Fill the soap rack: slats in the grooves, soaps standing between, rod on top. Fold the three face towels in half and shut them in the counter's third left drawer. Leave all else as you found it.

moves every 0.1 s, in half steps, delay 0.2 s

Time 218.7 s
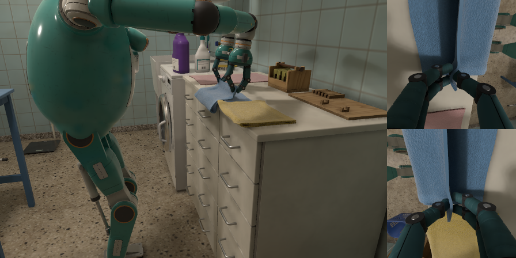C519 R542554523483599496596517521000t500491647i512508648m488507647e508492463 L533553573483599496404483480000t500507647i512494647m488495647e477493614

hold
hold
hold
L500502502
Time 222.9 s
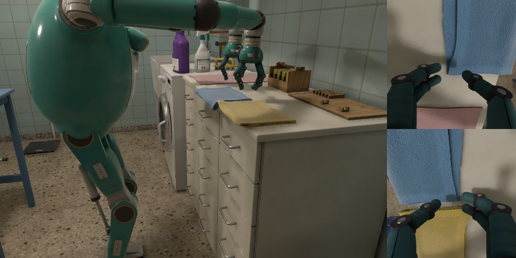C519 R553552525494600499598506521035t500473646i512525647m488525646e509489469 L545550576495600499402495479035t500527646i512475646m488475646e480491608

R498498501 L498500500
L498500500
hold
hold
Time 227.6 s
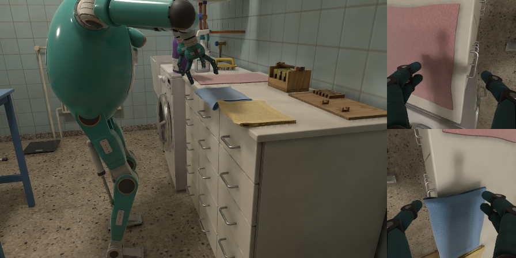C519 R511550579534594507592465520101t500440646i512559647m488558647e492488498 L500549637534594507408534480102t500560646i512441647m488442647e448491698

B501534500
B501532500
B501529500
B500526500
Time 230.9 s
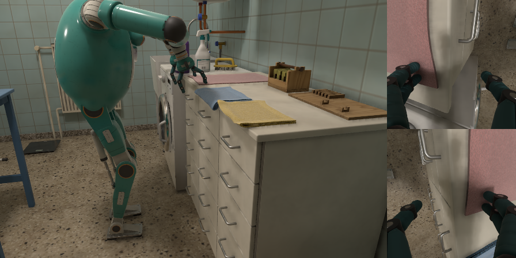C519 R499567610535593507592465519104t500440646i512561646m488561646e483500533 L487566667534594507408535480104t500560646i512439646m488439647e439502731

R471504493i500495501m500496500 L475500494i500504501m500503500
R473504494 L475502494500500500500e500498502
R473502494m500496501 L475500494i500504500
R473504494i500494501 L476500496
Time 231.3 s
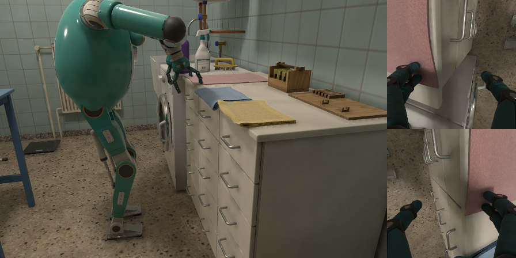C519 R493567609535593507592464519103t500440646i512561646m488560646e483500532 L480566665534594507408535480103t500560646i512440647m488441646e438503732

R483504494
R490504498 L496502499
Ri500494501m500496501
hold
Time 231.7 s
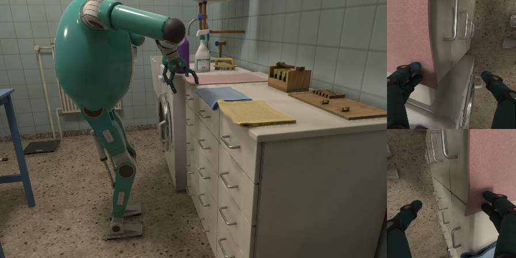C519 R489567608535593507591464519103t500440646i512560646m488560646e483501532 L477566665534594507408535480102t500560646i512441646m488442646e437503732

hold
R500500498503500488500t500503500i500492501m500493501 L502496500503502486500t500497499i500506500m500506500
R502496499506500475500t500511500i500486501m500487501 L504494501506502473500t500489499i500513500m500513500
R502496500505498468500i500488500m500488500 L506496501508500467500i500513500m500513500
R503498503508498467500t500509500i500489500m500489500 L506498499508498465500t500491500i500513500m500513500
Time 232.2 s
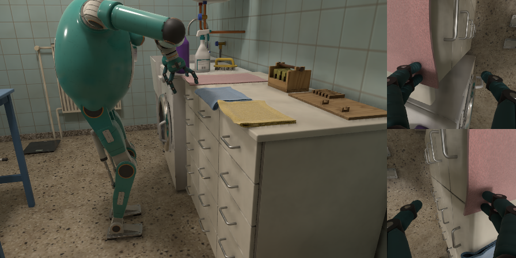C519 R489567608541591508589458518098t500441646i512556647m488556647e482503531 L477566665541591508411541482097t500559646i512444646m488444646e437504732

R504502501508500465500t500505500i500489500m500489500e494526507 L506502501508500465500t500494500i500513500m500513500
R504504501508500465500t500504500i500489500m500489500 L504504501508500467500t500495500i500505500m500505500
R503502503508500465500t500506500i500495500m500496500 L504504501508500467500t500494500i500505500m500505500
R502504500508500467500t500508500i500496500m500496500 L504504501506500465500t500492500i500503500m500503500e495530488
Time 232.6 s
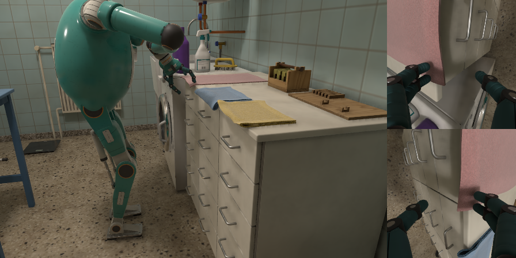C519 R491567608562577513576436516073t500452646i512542647m488542647e481508533 L479565665562577513424563485071t500548645i512460646m488460646e436510731

R504504501506500466500t500509500 L506504499506500465500t500496500i500501500m500501500
R506504501506500465500t500500499i500496500m500496500e492530515 L506504501508500467500t500498500i500505500m500505500
R506502501508500467500t500504499i500493499m500493499 L506504501508500467500t500497500i500501500m500501500
R508502502507500469500t500502500i500499500m500499500 L508504502507500469500t500496500i500502500m500502500
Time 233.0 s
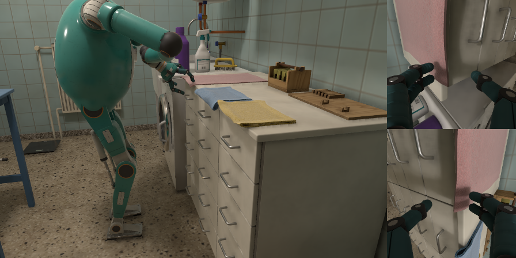C519 R492567609579559516557419512060t500460646i512537647m488537647e479516535 L480566665579559517443581488062t500541645i512463646m488463646e434517728

R508502502507500471500t500508499i500497499m500496499 L510504502507500471500t500490499i500506499m500506499
R510502502507500471500t500502500i500503500m500503500 L510504502507500471500t500499500i500501500m500501500e499520485
R510504502507500471500 L510504502507500471500t500499500i500499500m500499500
R510504502507500471500m500503500e478538499 L510502500505500470500t500502501e489530487
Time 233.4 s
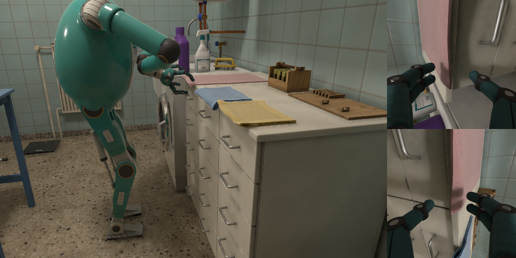C519 R494567609591538519537408508052t500464645i512533646m488533647e477521538 L482566666590538519462592492052t500536645i512467646m488467646e433522726

R508502502507500471500e469544491 L510504502507500471500e475540492
R506502501506500473500e471540493 L506504501506500473500e471540493
R504500501502500482500 L504502501504500482500
R502502500
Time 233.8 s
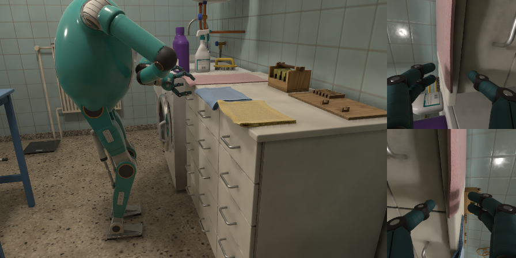C519 R496567610596519520519402503055t500463645i512535646m488536647e473527537 L484566666596520520481598496055t500537646i512465646m488465646e431528724

hold
hold
hold
hold
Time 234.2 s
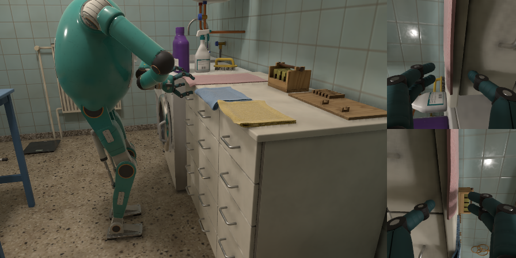C519 R496567610597512520511401503056t500463645i512536646m488536647e471530537 L485566666597512521488599498055t500537646i512465646m488465646e428531723

L500502502
R500502500
hold
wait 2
R500498502t500505500i500495500m500495500e494506492 Lt500495499i500505500m500505500e491506502
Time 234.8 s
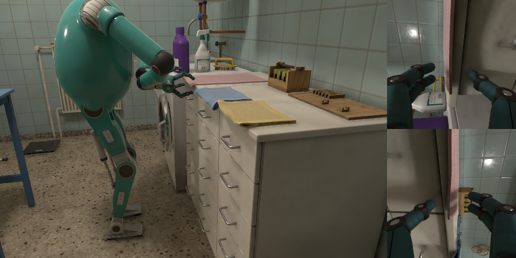C519 R496567610597512520511401503056t500463645i512536646m488536647e471530537 L485566666597512521488599498055t500537646i512465646m488465646e428531723

Re488510489 L500498500
R498496500m500495500 L498496500t500495500e485510505
Rt500504500i500495500m500495500e491508487 L500494500t500496500i500505500m500505500e482512506
R500498500t500504500i500495500m500495500 L500496500t500496500i500504500m500505500e482512506
R500498498t500504500i500495500m500495500e487510487 L500494500t500495500i500504500e486508505
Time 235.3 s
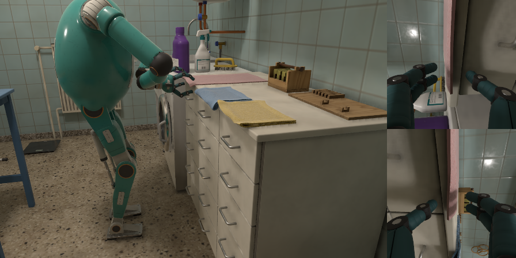C519 R496566610597512520511401503047t500468645i512531647m488532647e469532535 L484566666597512521488599498046t500532645i512469646m488469646e425533724

R502496500t500504500i500495500m500495500e485510486 L498496500i500504500m500504500e487508503
R500498500t500504500i500495500m500495500e487510487 L498496500t500496500i500504500m500504500e487508503
R500496500t500504500i500495500m500495500e488508489 L500496500t500496500i500504500m500504500e491504502
Rt500504500i500495500m500495500e488508489 L500496500t500496500i500504500m500504500
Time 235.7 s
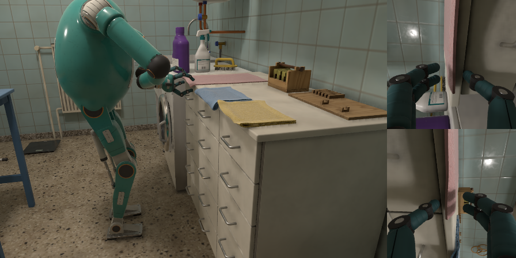C519 R496566610597512520512401503038t500472645i512526646m488527647e467534533 L484565666597512521488599498037t500528645i512473646m488473646e423534725

R500496500t500504500i500495500m500495500 L500496500t500496500i500504500m500504500
Rt500504500i500495500m500495500e490508491 L500496500t500496500i500504500m500504500
Rt500504500i500495500m500495500 Lt500496500i500504500m500504500
Rt500504500i500495500m500495500 Lt500496500i500504500m500504500
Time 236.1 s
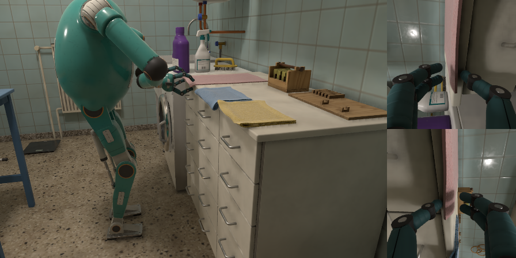C519 R496565610597512520511401503026t500477645i512520646m488520647e464536531 L484564666597512521488599498027t500523645i512478646m488478646e422534725

Rt500504500i500495500m500495500 Lt500496500i500504500m500504500
Rt500504500i500495500m500495500 Lt500496500i500504500m500504500
Rt500504500i500495500m500495500 Lt500496500i500504500m500504500
Rt500504500i500495500m500495500 Lt500496500i500504500m500504500
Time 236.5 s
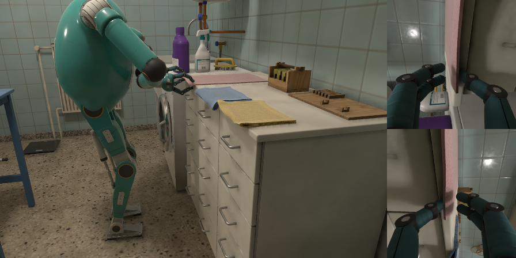C519 R496565610597512520511401503016t500482645i512515647m488515647e463536531 L484564666597512521488599498018t500518645i512482646m488483646e422534725

Rt500504500i500495500m500495500 Lt500496500i500504500m500504500
Rt500504500i500495500m500495500 Lt500496500i500504500m500504500
Rt500504501i500495500m500495500 Lt500496500i500504500m500504500
Rt500504501i500495500m500495500 Lt500496500i500504500m500504500
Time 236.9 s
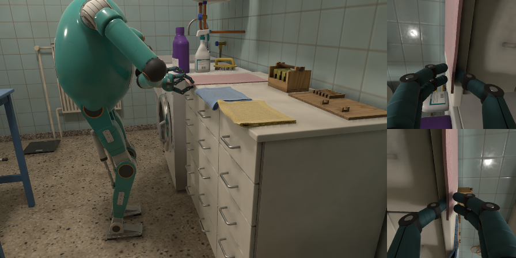C519 R496565610597512520511401503007t500486645i512510647m488510647e463536531 L484564666597512521488599498010t500514645i512486646m488487646e422534725

Rt500505500i500494499m500494499 Lt500496500i500504500m500504500
Rt500507499i500493499m500493499 Lt500496500i500504500m500504500
Rt500504498i500496498m500496498 Lt500495500i500505500m500505500
Rt500509496i500491496m500492496 Lt500495500i500506500m500505500
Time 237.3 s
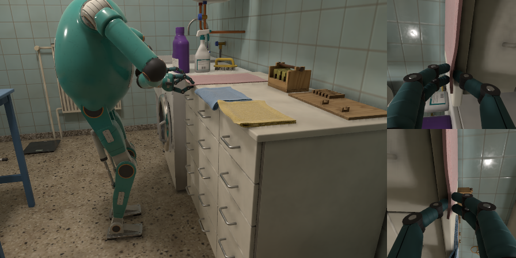C519 R496565610597512520511401503003t500488647i512508648m488507648e464536531 L484564666597512521488599498002t500510645i512490647m488491647e422534725

Rt500514493i500487494m500488494 Lt500498499i500507499m500506499
Rt500517493i500485494m500486494 Lt500499499i500508499m500508499
Rt500516493 Lt500496498i500504498m500504498
R498494500499500504500 L502494500499500504500t500490496i500507497m500506497
R496484499497500512500 L502484500497500512500t500485494i500510495m500509495
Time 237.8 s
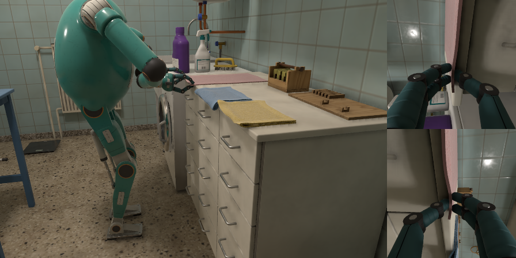C519 R496565610597511520511401502001t500489646i512508648m488507648e464536531 L484564666597512521488599498001t500511647i512493648m488494648e422534725

R497476497496500518500 L502474500496500518500t500482492i500513494m500512494
R497470497495500519500 L502472500495500519500
R498464500495500521500 L502466500495500521500
R502458500494500523500 L502458500494500523500e521466513
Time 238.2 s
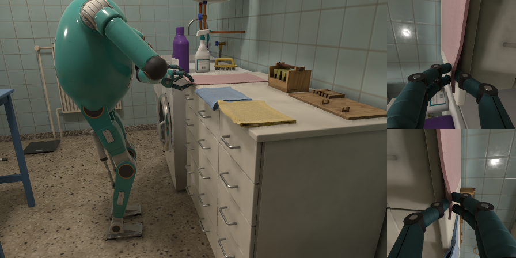C519 R496561610595523520522403505000t500489646i512506648m488507648e465533529 L484559666595523520477597495000t500509646i512493648m488494647e423531728

R504452499496502526500 L503452503496500526500
R504452499495502528500e528464505 L504452501496500526500
R502450500494500527500e529462509 L502452500494500525500
R502450500494500525500e528464511 L502452500494500527500
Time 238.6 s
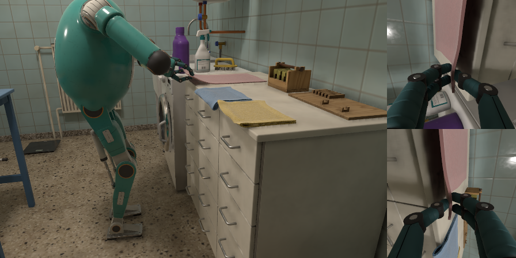C519 R496553610590539519538408507000t500489646i512505648m488507648e468529529 L485551666590539519462592492000t500509646i512493648m488493647e427525730

R502452500494502525500i500488494e522472511 L502452500494498527500
R503452503494500525500e503504515 L504452501496498526500
R503450503494500525500e493524521 L504450501496500524500
R502456499494502525500e504512528 L502454500494500525500
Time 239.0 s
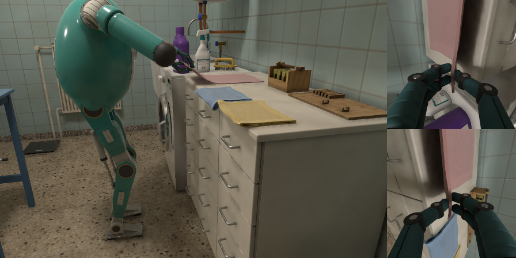C519 R496542610581555517554417511000t500489646i512505647m488507648e474522531 L485541666581556517446583488000t500508646i512493648m488493647e432518731

R504452499494500523500e529466523 L502452500494500525500e524452502
R504452501494500523500e544430515 L504452501494500525500e526436504
R504446501494500525500e547408511 L504446501494500527500t500485493e525418506
R502432500493500529500e543396510 L502434500495500530500e523400506
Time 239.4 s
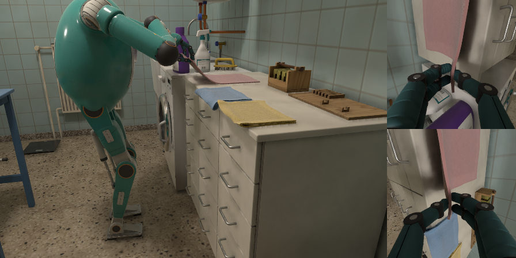C519 R496532610568572514570430515000t500489646i512505647m488507648e478517536 L485530666568572514430570485000t500508646i512493648m488493647e438505731

R500424498492502533500e535398510 L500426502495500532500e515392506
R499424498492502533500e524406510 L500424500492500533500e507390504
R496428499493500529500e517412506 L498428500493500529500e500398502
R498434500495500521500e509412498 L498436500494500523500e494408501
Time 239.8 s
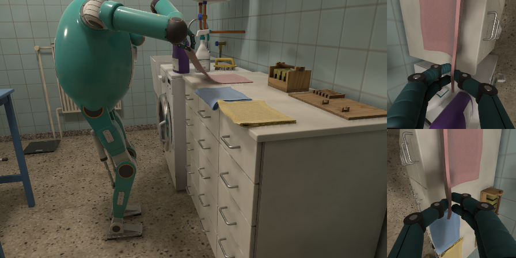C519 R496516610551586510584448517000t500489646i512505647m488507648e486496538 L485515666551586511416552482000t500508646i512493648m488493647e442482731

R498440500496500518500e504412493 L498440500496500518500e490416498
R498444500498500518500e498414491 L498442500496500516500e491432496
R498454500499500514500e496436493 L498454500497500514500e493452494
Re495468497
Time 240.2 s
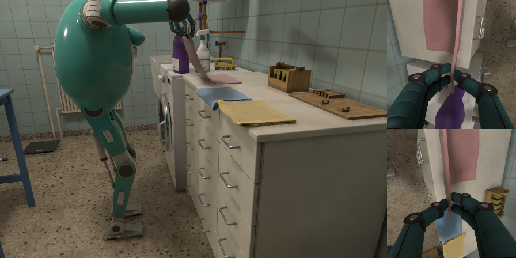C519 R496505610539592508590460518000t500489646i512505647m488507648e487481538 L485503666539592508410540481000t500508646i512493648m488493647e440468731

R500496500 L500496500
L500502500
hold
hold
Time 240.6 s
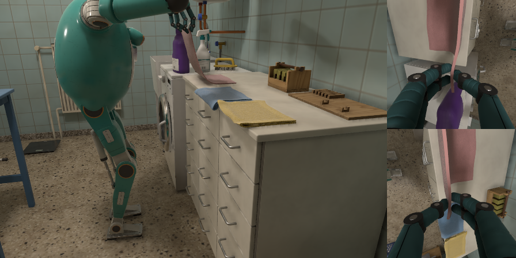C519 R495500610535593508592464519000t500489646i512505647m488507648e486473537 L485499666535594507409535481000t500508646i512493648m488493647e439462730

hold
R502500500 L501500502
hold
L502500500
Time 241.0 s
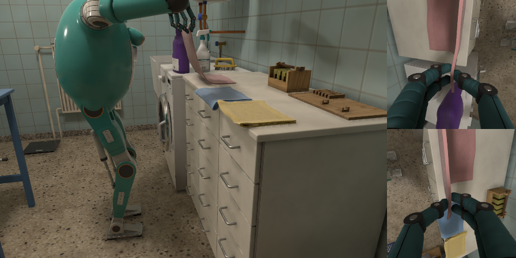C519 R495500610535593508591464519000t500489646i512505647m488507648e486473537 L485499666535593507409536481000t500508646i512493648m488493647e439462730

hold
hold
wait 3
R497492497500500502500 L496490499500500502500
R493482496499498504500e497476497 L490480498499500504500
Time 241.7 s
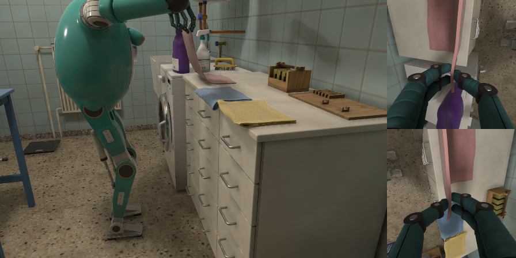C519 R496500610535593508591464519000t500489646i512505647m488507648e486473537 L485499666535593507409536481000t500508646i512493648m488493647e439462730

R490476498499500506500e495464497 L488474497499500506500e497478497
R490478498499500506500e494468499 L488476497499500506500e492474498
R494486499 L494484499
hold
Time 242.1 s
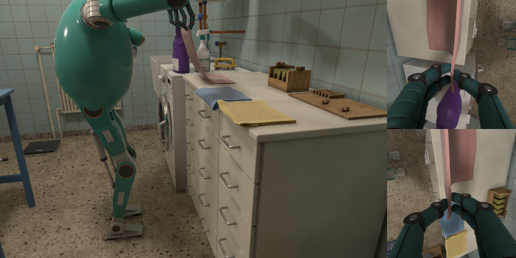C519 R494496609532595507593467519000t500489646i512505647m488507648e485467537 L483494666532595507407532480000t500508646i512493648m488493647e439458730

L500502500
hold
hold
hold
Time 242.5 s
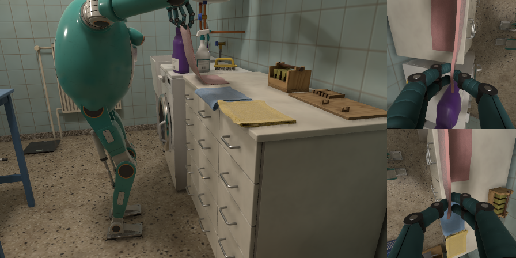C519 R494496609531595507593468519000t500489646i512505647m488507648e485467536 L482494666531595507407532480000t500508646i512493648m488493647e439457730

hold
R500500500
hold
hold
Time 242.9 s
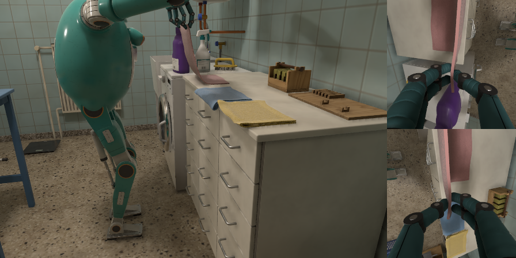C519 R494495609531595507593468519000t500489646i512505647m488507648e485467536 L482494666531595507407532480000t500508646i512493648m488493647e439457730

hold
hold
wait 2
R500524500e495492488 L500526500
R500550498e491486477 L500550500
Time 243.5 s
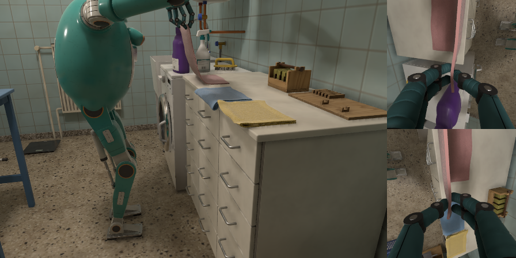C519 R494495609531595507593468519000t500489646i512505647m488507648e485467536 L482494666531595507407532480000t500508646i512493648m488493647e439457730

R501560496e491492475 L500562498
R499560496e497510485 L500562498500500498500
R499558498500500498500 L499560498
R503560497500500500500 L500562498
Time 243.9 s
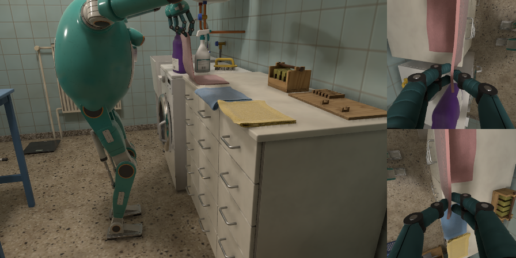C519 R493507609532595507593468519000t500489646i512505647m488507648e484466532 L483505665532595507408533480000t500508646i512493648m488493647e440463731

R518554500499500506500 L518554500499500506500
R534550504497500512500 L536550504497500512500
R544548506497500514500 L546548507497500514500
R546548507497500514500 L548548507496500516500
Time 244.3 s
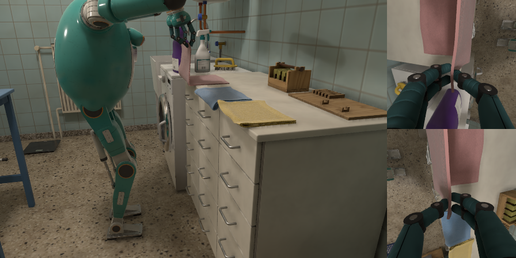C519 R497519609528596506594472519000t500489646i512505647m488507648e485473532 L486517666528596506406529480000t500508646i512493648m488493647e442471731

R554554507496500518500 L557556511495500519500
R563564511495500521500 L569564514495502521500
R569570512494500525500 L575570514494502523500
R569568512494500523500 L573568513494500523500
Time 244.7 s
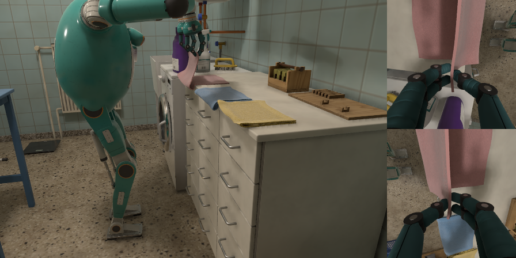C519 R506529610517599504596483520000t500489646i512505647m488507648e486478534 L496528667516599503404517480000t500508646i512493648m488493647e445476728

R559558510496500518500 L563558513495500519500
R552548508497500514500 L551548510497500514500
R547544509497500512500 L547544511497500512500
R545544509497500512500 L545546511499500512500
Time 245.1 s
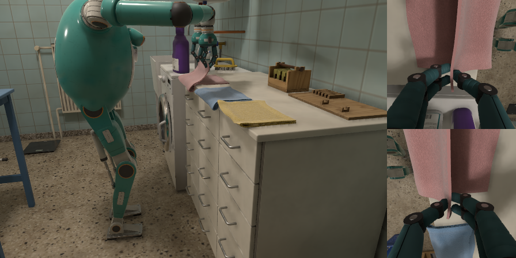C519 R521544613499600500598501520000t500489646i512505647m488506648e489487546 L512542670499600499402499480000t500508646i512493648m488493647e453486716

R547544509497500512500 L547546511499500512500
R545540509497500512500 L545540509498500510500
R528526505 L527524506499500506500
hold
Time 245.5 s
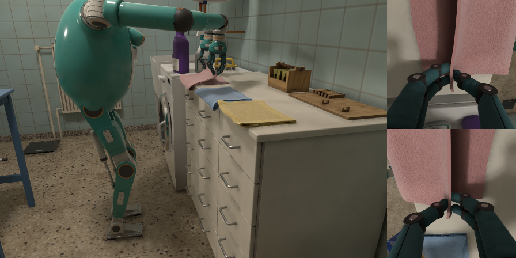C519 R529552614490600498597510520000t500489647i512505647m488506648e490491554 L520551672490600498403490480000t500508646i512493648m488493647e458489707

L500500502
hold
hold
hold
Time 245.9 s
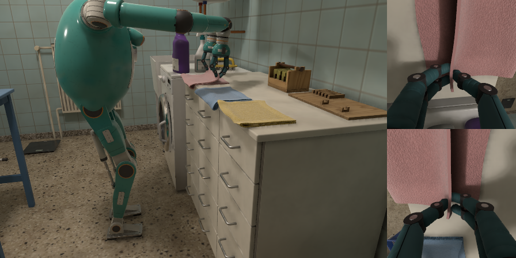C519 R531554615489599498597511520000t500489647i512505647m488506648e490492559 L522553672489599498403489480000t500507646i512492648m488493647e460491701

hold
hold
R518510504 L516510504
R535520510 L529520507
R533520510 L530522505
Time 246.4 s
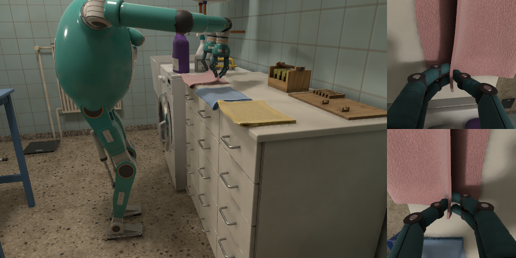C519 R531554615489599498597511520000t500489647i512505647m488506648e490492559 L522553672489599498403489480000t500507646i512492648m488493647e460491701

R523512506 L524514504500500500500
R520510503 L518510502
R516510504 L516510504
R510508502 Le504498464
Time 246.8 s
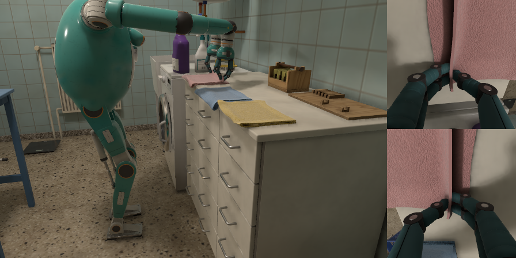C519 R538558617489599498597512520000t500489647i512505647m488506648e489494569 L528557673488599498403488480000t500507646i512492648m488493647e462492689

L504502501
Li500513494
R500502500498500500500
hold
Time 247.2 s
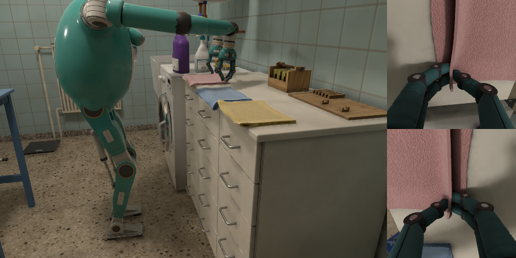C519 R540559617489599498597511520000t500489647i512505647m488506648e488494572 L530558674489599498403488480000t500508646i512493648m488493647e463492685

hold
hold
hold
R498500500 L500502500
hold
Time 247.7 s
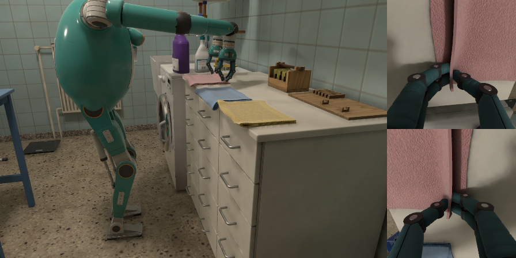C519 R540559617489599498597511520000t500489647i512505647m488506648e488494572 L530558674489599498403488480000t500508646i512493648m488493647e463492685

hold
hold
R500502500t500513493i500491495m500490495 Lt500489494i500510495m500509495
Rt500502497i500503498m500501498 Lt500500498i500499498m500498498
Rt500490499i500516500m500514499 Lt500514500i500487499m500486499
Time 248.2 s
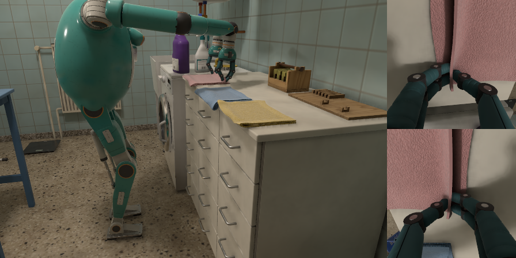C519 R539559617489599498597511520000t500489647i512505647m488506648e488494572 L530558674489599498403488480000t500508646i512493648m488493647e463492685

Rt500485500i500519500m500518500 Lt500518500i500483499m500482499
Rt500484500i500519500m500518500 Lt500519500i500483499m500483500
Rt500491500i500510500m500510500 Lt500510500i500491500m500490500
Rt500497500i500504500 Lt500503500m500496500
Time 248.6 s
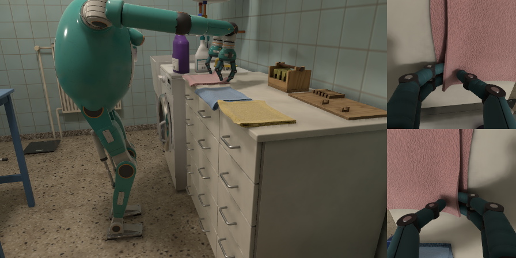C519 R539560617489599497597511520028t500476646i512521647m488521647e488494572 L530558674489599498403488480028t500523645i512478646m488478646e463492685

hold
R502498500
R504498501500500498500 L502498499501500496500m500501500
R506496501501500494500 L506496499501500494500
R508496502502500490500 L509496504502500492500
